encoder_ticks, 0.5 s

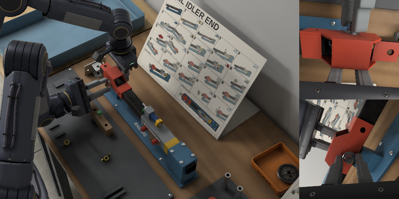R joints -55 70 -6 112 -127 81 45, 486 85 74, 99 1 -10, -9 -50 -86, 22. L joints -18 48 -3 75 -19 64 26, 555 85 77, 0 0 -100, 0 100 0, 19. Torso joints 506. Base. Camera 54 -800 1206, 36 52 -78, 82 -57 0
1427,2845,1979,3322,608,2970,2557,22,1842,2598,2015,2901,1827,2773,2343,19,506,0,0,2048

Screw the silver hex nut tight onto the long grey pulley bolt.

1417,2828,1998,3342,635,2973,2557,28,1835,2579,2019,2882,1831,2812,2333,28,506,0,0,2048
